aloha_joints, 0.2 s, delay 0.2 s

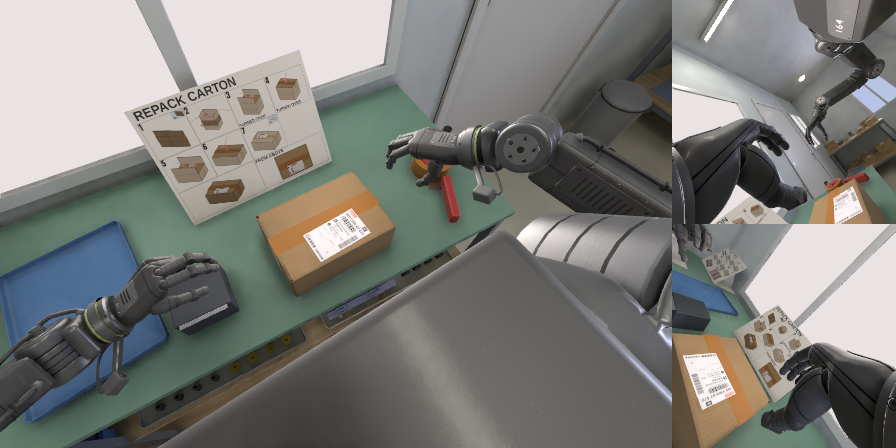R joints -50 51 39 132 79 -42 -24, 358 -339 1099, 26 14 -96, 84 46 29, 50, tips 12 8 105, 18 71 106, 3 71 105, -11 71 102, -23 73 92. L joints 42 58 -84 109 5 39 46, 360 43 1091, 3 -85 -53, -9 52 -85, 50, tips 13 -8 105, 20 -71 105, 5 -71 105, -8 -34 55, -18 -33 50. Torso joints 910. Base. Head -32 60. Camera 108 -35 1563, 42 -26 -87, -52 -85 0
[0.737, 1.005, -1.466, 1.904, 0.095, 0.681, 0.810, 0.62, 0.013, -0.008, 0.105, 0.020, -0.071, 0.105, 0.005, -0.071, 0.105, -0.008, -0.034, 0.055, -0.018, -0.033, 0.050, -0.874, 0.882, 0.677, 2.304, 1.387, -0.732, -0.419, 0.62, 0.012, 0.008, 0.105, 0.018, 0.071, 0.106, 0.003, 0.071, 0.105, -0.011, 0.071, 0.102, -0.023, 0.073, 0.092, 0.910, 0.000, 0.000, 0.000, -0.553, 1.052]

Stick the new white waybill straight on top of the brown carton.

done
